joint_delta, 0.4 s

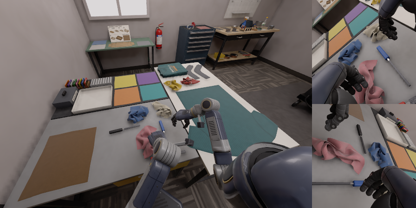R joints 61 27 -45 97 54 -97 -56, 441 -267 899, 0 0 -100, 56 83 -1, 43, tips 15 18 124, 21 76 126, 4 76 125, -12 77 122, -28 79 109. L joints -92 26 35 102 -44 -96 40, 338 -105 927, 0 0 -100, -100 2 0, 43, tips 15 -18 124, 21 -76 126, 4 -76 125, -12 -77 122, -28 -79 109. Torso joints 615. Base. Head -15 45. Camera 111 -23 1479, 68 -18 -71, -26 -97 0

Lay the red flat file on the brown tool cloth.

R405573488386560530426501t500500500i500500500m500500500r500500500l500500500 L505478480476519520540501t500500500i500500500m500500500r500500500l500500500 B500500500
